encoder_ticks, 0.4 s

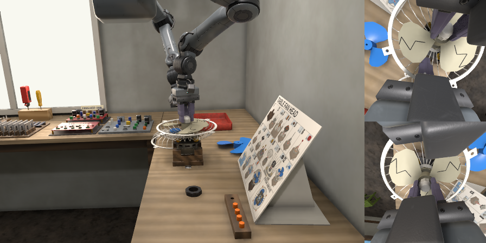R joints 71 -13 -121 98 -66 -22 99, 203 82 177, -1 0 -100, 97 23 -1, 30. L joints 53 60 -123 120 -8 -22 37, 215 157 144, 8 -49 -87, -99 -16 0, 0. Torso joints 595. Base. Camera -10 -1040 473, 17 95 -26, 98 -18 -4
2855,1899,668,3166,1301,1799,3169,30,2654,2729,649,3411,1955,1801,2466,0,595,0,0,2048

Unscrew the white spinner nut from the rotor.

2854,1896,669,3162,1297,1801,2543,0,2654,2729,649,3410,1955,1801,2466,0,595,0,0,2048
